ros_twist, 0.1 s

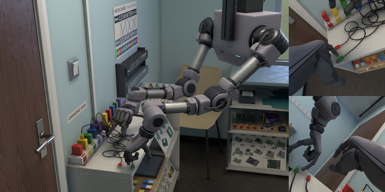R 682 19 127, 59 57 -57, 28 52 81, 7, tips 21 28 125, 22 66 125, 5 34 76, -11 32 67, -26 33 61. L 665 144 30, -13 7 -99, -87 47 15, 46, tips 15 -5 123, 24 -89 124, 5 -44 74, -11 -40 66, -27 -38 59. Base. Camera 1202 1315 785, -41 -84 -34, -89 45 -3

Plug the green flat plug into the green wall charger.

right_twist: {linear: {x: 0.000, y: 0.000, z: 0.000}, angular: {x: 0.00, y: 0.00, z: 0.00}}
right_gripper: {position: 0.008}
right_thumb: {thumb_x: 0.000, thumb_y: 0.000, thumb_z: 0.000}
right_index: {index_x: 0.000, index_y: 0.000, index_z: 0.000}
right_middle: {middle_x: 0.000, middle_y: 0.000, middle_z: 0.000}
right_ring: {ring_x: 0.000, ring_y: 0.000, ring_z: 0.000}
right_little: {little_x: 0.000, little_y: 0.000, little_z: 0.000}
left_twist: {linear: {x: 0.009, y: -0.007, z: -0.001}, angular: {x: -0.05, y: -0.08, z: 0.09}}
left_gripper: {position: 0.046}
left_thumb: {thumb_x: 0.000, thumb_y: -0.006, thumb_z: -0.010}
left_index: {index_x: -0.002, index_y: 0.010, index_z: -0.010}
left_middle: {middle_x: 0.000, middle_y: 0.000, middle_z: 0.000}
left_ring: {ring_x: 0.000, ring_y: 0.000, ring_z: 0.000}
left_little: {little_x: 0.000, little_y: 0.000, little_z: 0.000}
cmd_vel: {linear: {x: 0.000, y: 0.000}, angular: {z: 0.00}}
